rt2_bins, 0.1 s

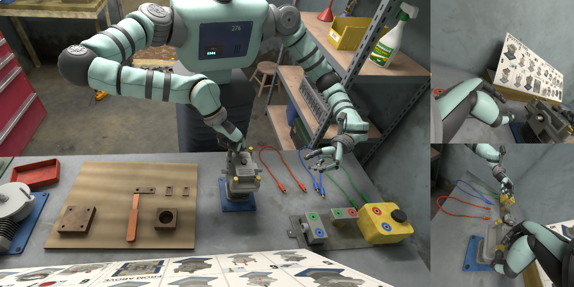R 440 -83 158, -1 -2 -100, 70 71 -2, 7, tips 15 26 89, 15 54 92, 6 36 59. L 541 135 157, -20 -95 -26, -98 21 0, 12, tips 13 -22 104, 13 -56 105, 5 -37 62. Base. Camera 871 -292 678, -65 24 -72, 29 96 6

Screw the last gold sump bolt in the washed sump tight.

0 128 128 128 128 128 168 233 128 128 128 128 128 128 128 128 128 128 128 128 128 128 128 217 128 128 128 128 128 128 128 128 128 128 128 128
